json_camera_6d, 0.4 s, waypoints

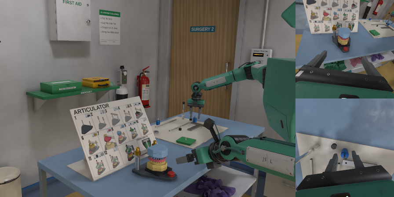R 331 125 1845, -2 98 21, 95 9 -30, 44. L 158 205 913, -43 32 84, 88 -7 47, 110. Base. Camera 540, 3 -98 -21
{"right": {"position": [0.331, 0.125, 1.845], "rotation": [0.314, -0.191, 0.930, 0.949, 0.088, -0.303], "gripper": 0.044}, "left": {"position": [0.158, 0.205, 0.913], "rotation": [-0.208, -0.945, 0.252, 0.878, -0.067, 0.475], "gripper": 0.110}, "base": [0.000, 0.000, 0.000]}

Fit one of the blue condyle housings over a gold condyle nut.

{"right": {"position": [0.330, 0.143, 1.848], "rotation": [0.314, -0.191, 0.930, 0.949, 0.089, -0.302], "gripper": 0.044}, "left": {"position": [0.158, 0.205, 0.913], "rotation": [-0.208, -0.946, 0.250, 0.878, -0.068, 0.474], "gripper": 0.110}, "base": [0.000, 0.000, 0.000]}
